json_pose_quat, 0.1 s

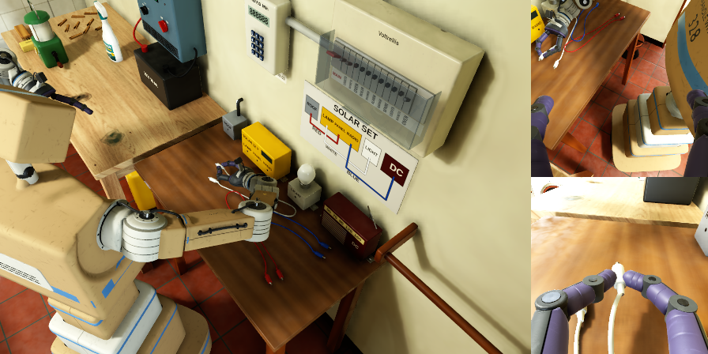R 548 -190 47, 37 89 -28, 92 -39 -1, 4, tips 0 -11 144, 0 10 145. L 293 150 347, -9 -80 -59, -99 2 13, 126, tips 0 75 146, 0 -74 147. Base. Camera -344 -720 1140, 62 25 -75, 38 -93 0
{"right": {"position": [0.548, -0.190, 0.047], "rotation": [0.335, -0.666, -0.440, -0.500], "gripper": 0.004, "thumb": [0.000, -0.011, 0.144], "index": [0.000, 0.010, 0.145]}, "left": {"position": [0.293, 0.150, 0.347], "rotation": [0.360, 0.643, -0.618, 0.274], "gripper": 0.126, "thumb": [0.000, 0.075, 0.146], "index": [0.000, -0.074, 0.147]}, "base": [0.000, 0.000, 0.000]}

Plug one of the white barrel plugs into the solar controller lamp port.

{"right": {"position": [0.553, -0.189, 0.059], "rotation": [0.283, -0.706, -0.372, -0.533], "gripper": 0.000, "thumb": [0.000, 0.020, 0.124], "index": [0.000, -0.034, 0.111]}, "left": {"position": [0.293, 0.151, 0.347]}}
